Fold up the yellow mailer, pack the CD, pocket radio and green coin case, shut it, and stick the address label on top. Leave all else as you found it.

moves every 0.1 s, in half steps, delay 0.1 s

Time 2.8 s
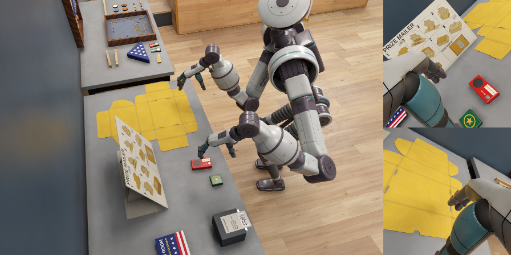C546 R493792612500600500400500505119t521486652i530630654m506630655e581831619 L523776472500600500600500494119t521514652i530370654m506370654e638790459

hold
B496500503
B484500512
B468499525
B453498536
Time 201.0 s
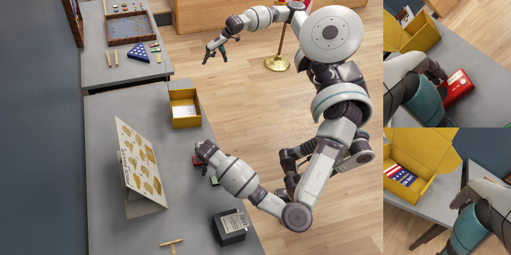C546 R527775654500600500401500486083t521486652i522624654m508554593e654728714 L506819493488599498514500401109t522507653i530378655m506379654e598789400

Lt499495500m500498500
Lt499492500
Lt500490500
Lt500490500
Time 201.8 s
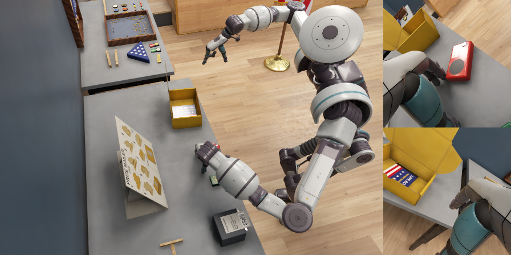C546 R527775654500600500401500486083t521486652i522624654m508554593e654728714 L506821493488599498514500401089t521487653i530376654m506380654e599789400

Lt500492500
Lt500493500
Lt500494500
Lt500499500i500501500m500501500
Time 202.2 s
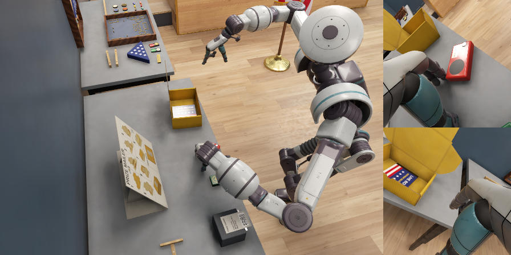C546 R527775654500600500401500486083t521486652i522624654m508554593e654728714 L506821493488599498514500401079t522477653i530376654m506380654e599789400

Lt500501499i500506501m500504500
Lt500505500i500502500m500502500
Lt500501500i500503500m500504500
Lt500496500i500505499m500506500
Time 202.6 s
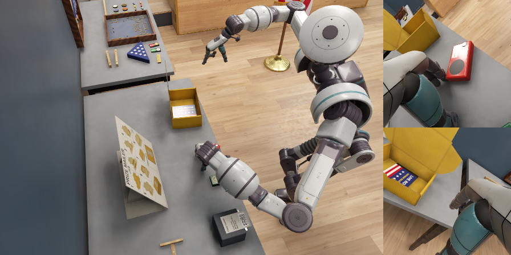C546 R527775654500600500401500486083t521486652i522624654m508554593e654728714 L506821493488599498514500401075t522476653i530380655m506383654e599789400

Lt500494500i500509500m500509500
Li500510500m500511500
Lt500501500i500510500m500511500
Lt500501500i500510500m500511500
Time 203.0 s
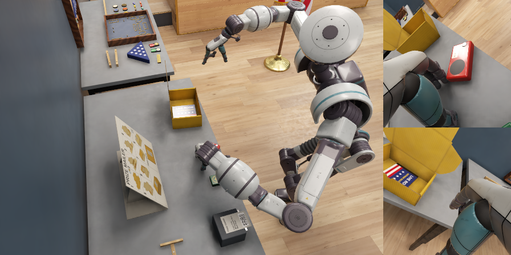C546 R527775654500600500401500486083t521486652i522624654m508554593e654728714 L506821493488599498514500401062t522472653i530388655m506392654e599789401

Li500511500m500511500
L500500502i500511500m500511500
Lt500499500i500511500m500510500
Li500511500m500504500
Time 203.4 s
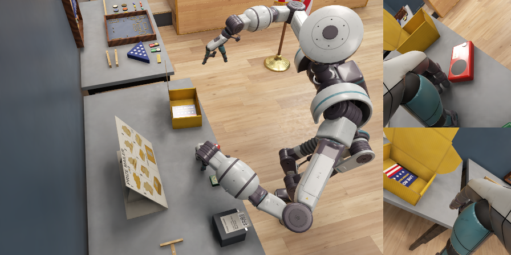C546 R527775654500600500401500486083t521486652i522624654m508554593e654728714 L506821493488599498514500401049t522473653i530402655m506407654e599790401

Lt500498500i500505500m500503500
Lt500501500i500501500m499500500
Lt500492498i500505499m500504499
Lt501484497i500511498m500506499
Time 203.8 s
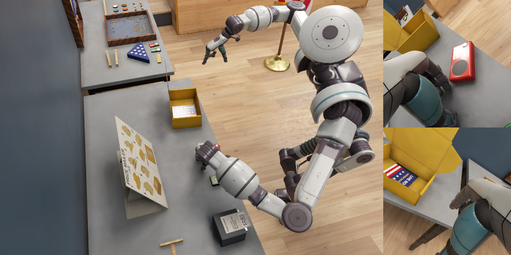C546 R527775654500600500401500486083t521486652i522624654m508554593e654728714 L506821493488599498514500401041t522472653i530410655m506412654e599790401

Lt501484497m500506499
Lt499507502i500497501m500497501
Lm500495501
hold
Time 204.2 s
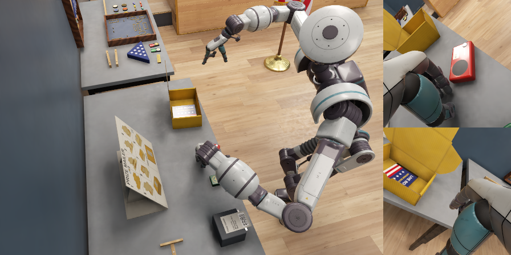C546 R527775654500600500401500486083t521486652i522624654m508554593e654728714 L506821493488599498514500401022t522460651i530419653m506417653e599790401

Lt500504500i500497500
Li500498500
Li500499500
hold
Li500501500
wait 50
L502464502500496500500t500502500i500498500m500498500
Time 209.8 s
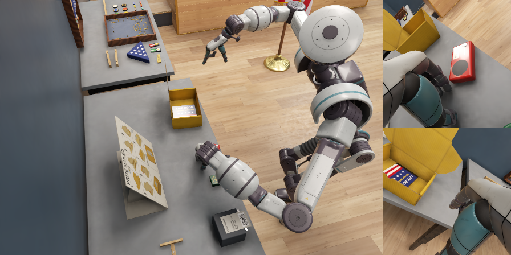C546 R527775654500600500401500486083t521486652i522624654m508554593e654728714 L506821493488599498514500401038t521471653i530413654m506413654e599790401

L505428507500488500500t500506500i500494500m500494500
L515410522500466500500t500509500i500491500m500491500
L527426540500444500500t500511500i500490500m500490500
L535446551500430500500t500511500i500489500m500490500
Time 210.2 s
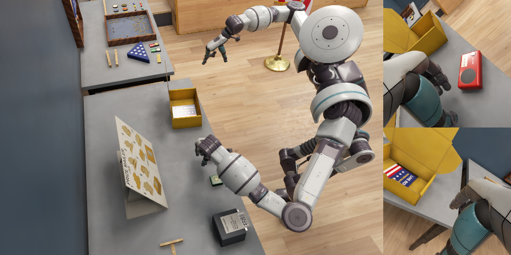C546 R527775654500600500401500486083t521486652i522624654m508554593e653728714 L507810494488599497524500403049t521477653i530407655m506407654e597786400

L537462551502424502500t500511500i500489500m500489500
L537484551502424502500t500511500i500489500m500489500
L535500551502424500500t500511500i500490500m500489500
L535514553500424500500t501511500i500490500m500489500
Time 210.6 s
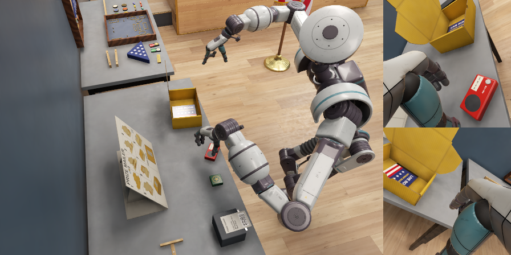C546 R527775654500600500401500486083t521486652i522624654m508554593e653728714 L514802504491599492568500427077t521490653i530393655m506393654e596788402

L532520551500428500500t501511500i500489500m500489500
L521514535500452502500t500509500i500492500m500492500
hold
L502502500i500499500
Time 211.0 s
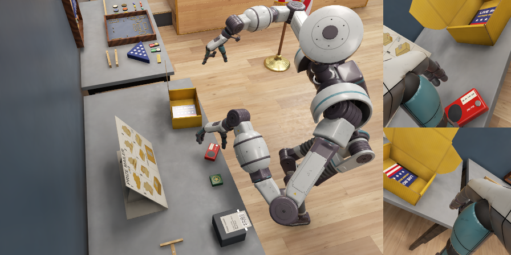C546 R527775654500600500401500486083t521486652i522624654m508554593e653728714 L520804513496599490594501465105t522505653i530379655m506379654e590798414

hold
hold
hold
hold
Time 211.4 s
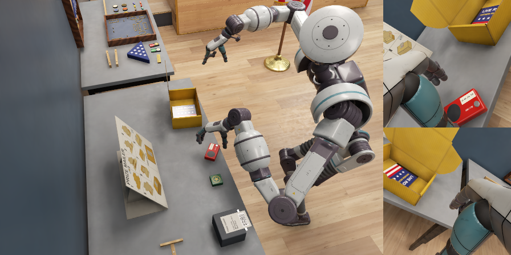C546 R527775654500600500401500486083t521486652i522624654m508554593e653728714 L521804513495599489594501466108t521506653i530378655m506378654e590798414

hold
hold
hold
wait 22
L502528500t500499500i500501500m500501500
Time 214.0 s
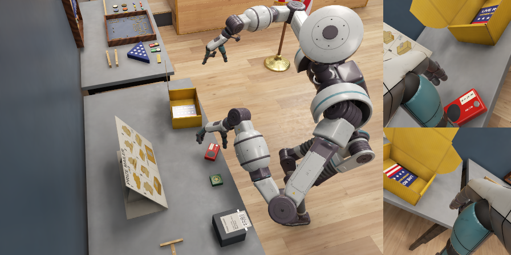C546 R527775654500600500401500486083t521486652i522624654m508554593e654728714 L521804513495599489594500466108t521506653i530378655m506378654e589798414

L504554501t500495500i500504500m500505500
L506566499t500492500i500508500m500508500e532516490
L502552498500498500500t500490500i500509500m500505500e523512491
L500546500t500495500i500504500m500505500
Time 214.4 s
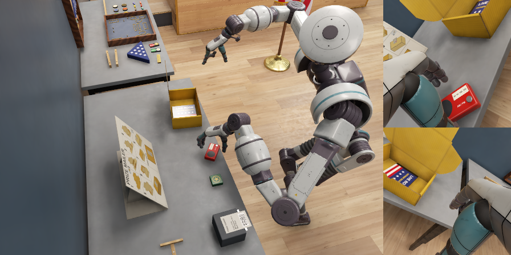C546 R527775654500600500401500486083t521486652i522624654m508554593e654728714 L521814513496599488594500466095t521500653i530385655m506384654e594801413

L500542502t500499500i500499500m500501500
L500528500t500494500i500504500m500503500
Lt500499500i500501500m500501500
Lt500497500i500501500m500502500
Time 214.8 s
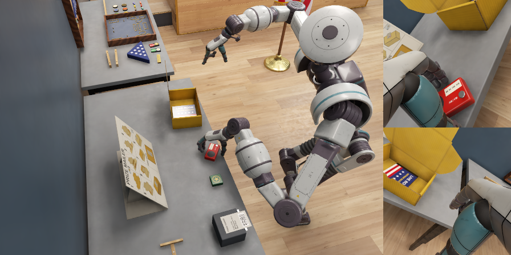C546 R527775654500600500401500486083t521486652i522624654m508554593e654728714 L521821513496599488594500467086t521494653i530389655m506387654e597803413

Lt500501500i500501500m500502500
Li500501500
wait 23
Lt500496500i500504500m500504500
Lt500493500i500507500m500508500
Lt500490500i500510500m500510500
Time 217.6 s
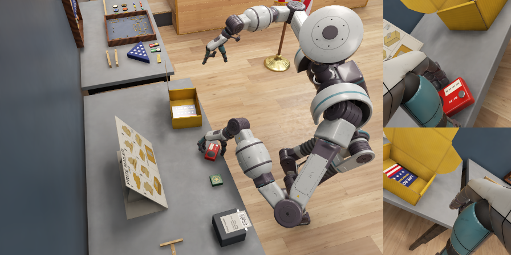C546 R527775654500600500401500486083t521486652i522624654m508554593e654728714 L521821513496599489594500467080t521492653i530392655m506392654e597803412

Lt500489500i500510500m500511500
Lt500490500i500510500m500511500
Lt500491500i500511500m500511500
Lt500497500i500505500m500498500
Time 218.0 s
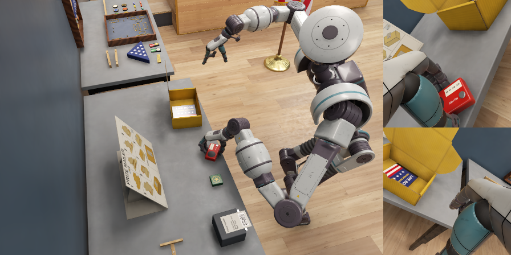C546 R527775654500600500401500486083t521486652i522624654m508554593e654728714 L521821513496599489594500467056t521480653i530404655m506405655e597803412

Lt500496499m500501499
Lt501486498i500507499m500504499
Lt502478496i500513497m500508498
Lt502478496i500514497
Lt502476496i500517497m500510498
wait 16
L500476500
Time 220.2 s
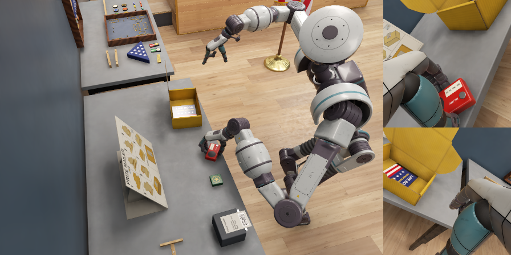C546 R527775654500600500401500486083t521486652i522624654m508554593e654728714 L521821513496599489594500467052t522479653i530407655m506407654e597803412

L502450500
L500424502
L499412504500502500500
L494402513500506500500e441464518
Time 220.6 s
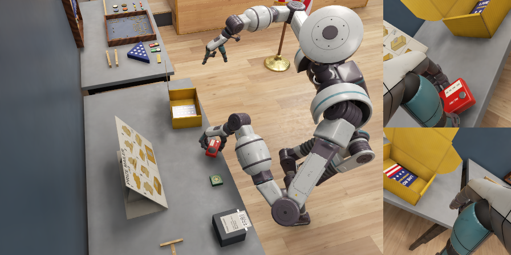C546 R527775654500600500401500486083t521486652i522624654m508554593e653728714 L522811513496599489594500467052t522480653i530407655m506407654e594801413

L484402528498514500500e430460529
L465424562498528500500
L449450594500542498500
L440474613500550498500
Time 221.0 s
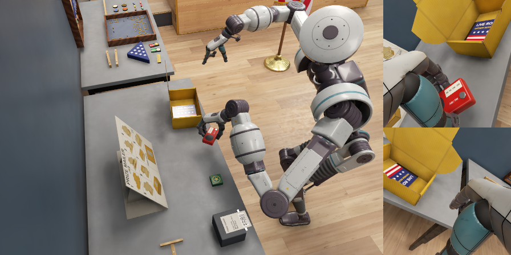C546 R528775654500600500401500486083t521486652i522624654m508554593e653728714 L517794522494599489589500454052t522480653i530407655m506407654e581794419

L436482616500552500500
L438488619500554500500
L436488618502554500500t501475495
L436488618502554500500
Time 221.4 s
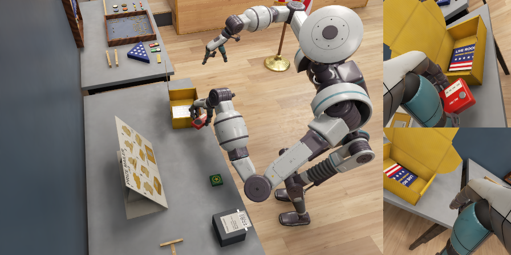C546 R527775654500600500401500486083t521486652i522624654m508554593e653728714 L505790545492599491567498425052t522480653i530407655m506407654e566791436

L436490618502554502500
L436490618504554503500
L436494616504552503500
L443514605502546500500
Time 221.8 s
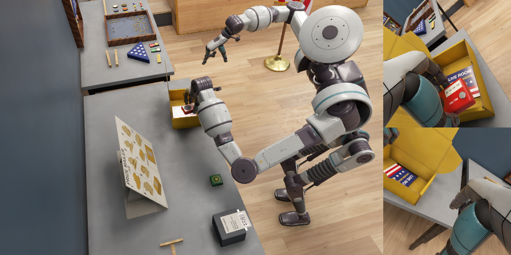C546 R527775654500600500401500486083t521486652i522624654m508554593e653728714 L492788569489599495535499406052t522480653i530407655m506407654e554786456

L454534587502538500500
L471534553502524502500
L487516518502510502500
hold
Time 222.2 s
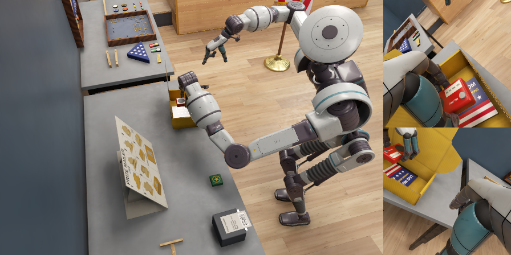C546 R527775654500600500401500486083t521486652i522624654m508554593e653728714 L484793584488599498513499401052t522480653i530407655m506407654e548782473

hold
hold
hold
hold
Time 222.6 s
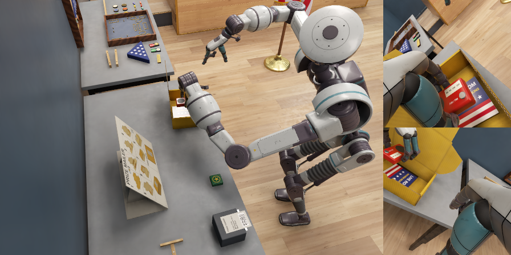C546 R527775654500600500401500486083t521486652i522624654m508554593e654728714 L484793584488599498513500401052t522480653i530407655m506407654e548782473

hold
hold
hold
hold
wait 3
